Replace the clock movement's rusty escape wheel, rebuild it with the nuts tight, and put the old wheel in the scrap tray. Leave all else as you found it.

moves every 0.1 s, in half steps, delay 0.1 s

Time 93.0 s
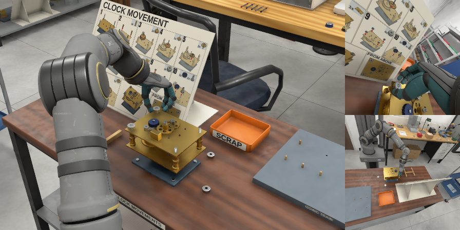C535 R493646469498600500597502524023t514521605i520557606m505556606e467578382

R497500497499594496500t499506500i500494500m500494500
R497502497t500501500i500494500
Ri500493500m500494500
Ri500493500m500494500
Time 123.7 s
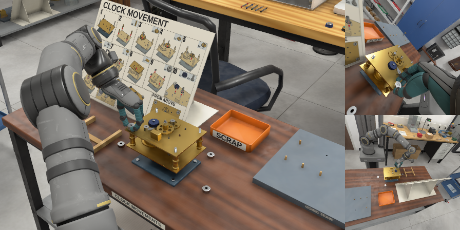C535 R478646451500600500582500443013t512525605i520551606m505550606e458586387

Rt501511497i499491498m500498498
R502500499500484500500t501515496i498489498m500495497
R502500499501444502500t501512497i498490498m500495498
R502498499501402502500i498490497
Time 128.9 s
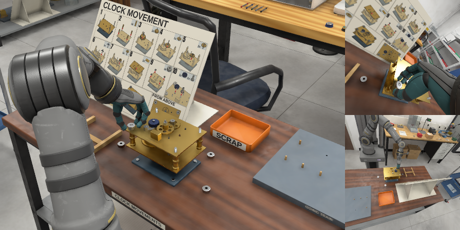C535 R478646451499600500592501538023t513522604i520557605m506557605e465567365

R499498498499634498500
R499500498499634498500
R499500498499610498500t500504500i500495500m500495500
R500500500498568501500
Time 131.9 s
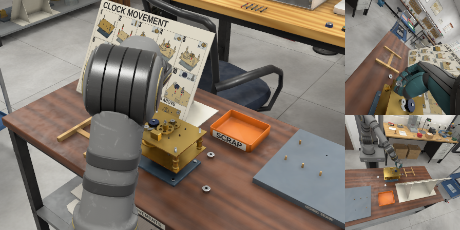C535 R478646451503600500443502582010t514528604i521552605m505550605e488564360

R497500499497366505500
R499500498497366503500t500511497
R499500498497366503500
R501500497497366503500
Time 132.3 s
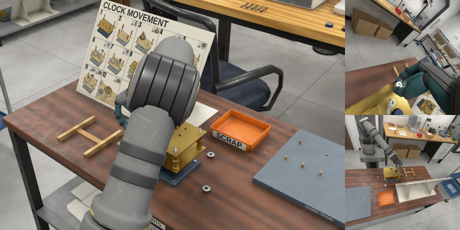C535 R478646452501600501402501518010t514527604i520550605m505549605e500574372

R501500497496366501500t500513496i498494498m500496498
R501500497496394501500
R501500497498436501500t500512496
R501500497498474501500t500506498i500497499m500498499
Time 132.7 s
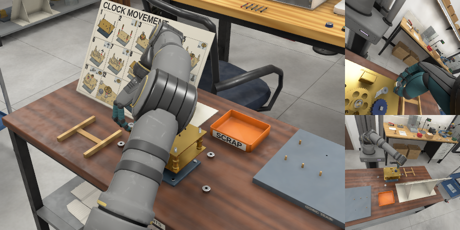C535 R478646451500600501414501450010t514527604i520550605m505549605e500589388

R501500497498494501500t500499500i501500500m500500501
R501498497498526501500t500499500i500501500m500501500
R501498497500570500500t500498500i500502500m500502500
R501498497500608500500t500498500i500502500m500503500e522418424
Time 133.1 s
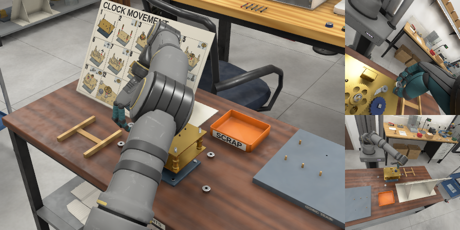C535 R478646451500600500410501457014t514524604i520552605m505550605e500589388

R503498497500628500500t500497500i500503500m500504500
R503498497501634502500
R503498497501636502500i500502500
R503500497501636502500t499500500i500502500m500502500
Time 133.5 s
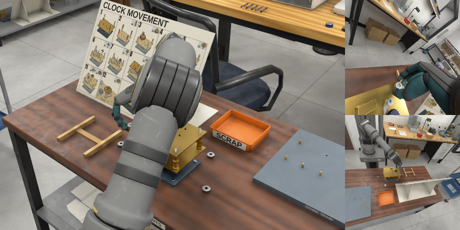C535 R478646451501600500402501520020t514522604i520554605m505554605e501577376

R504500499501636502500m501502500
R504500499502630499500
R502498499502620499500
R502498499502610499500m500501500
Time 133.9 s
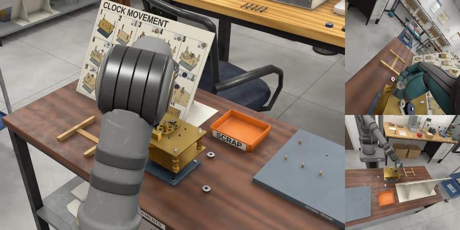C535 R478646451501600499445501583022t513522604i520556605m505556605e492566362

R500496500502600499500
R500496500502592499500e439490480
R498496501502586499500
R499496503502588499500e443500499
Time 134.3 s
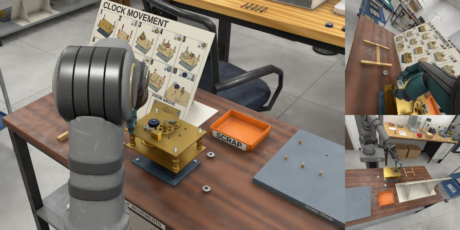C535 R478646451500600498500502600022t513522604i520556605m505556605e481562356

R501496502502594499500
R503496503503602497500
R507496502503614495500
R505496503503624495500e435530554
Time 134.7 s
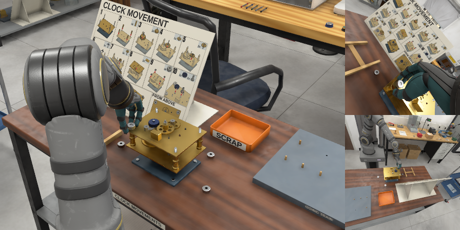C535 R477646451498600499553502585022t513522604i520556605m505557605e472563357

R503496503501632496500
R501496502501634496500
R500498500499634498500
R500498500499634498500
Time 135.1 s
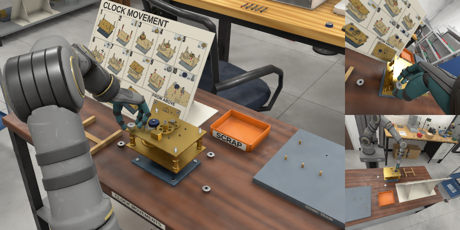C535 R478646451499600500597501525022t513522604i520556605m505557605e462569367

R499500498497634499500
R499500498497620499500t500504500i500496500m500497500
R499502498498580501500t500505500i500495500m500496500
Rt500505500i500495500m500496500
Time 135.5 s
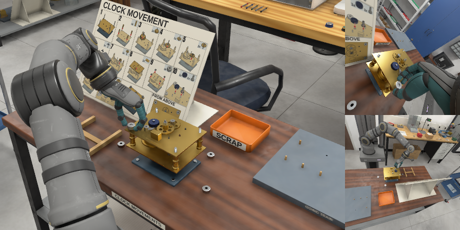C535 R478646451500600500588500452019t513523604i520555605m505555605e457582383

Rt500504500i500495500m500495500
Rt500499500m500495500
Ri499500500m500495500
R502500499500500500500t500505499i499497499m500499499
Rt501512497i499495498m500498498
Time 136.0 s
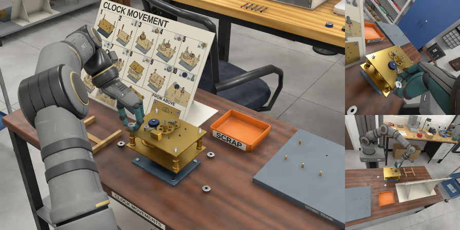C535 R478646451500600500583500444014t513524605i520551606m505550606e458586386

Rt501513497i499494498
R502498499500470500500t501511497m500497498
R502498499500426500500
R502498499500390500500
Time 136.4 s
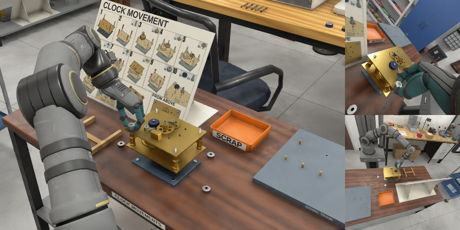C535 R478646451500600500587500451012t512527604i520551606m505551605e457585386

R501498497500372500500
R501498497500366500500t502511497i499493498m500496499
R501498497500366500500t502512496
R500500500500366500500t502514496i499492498
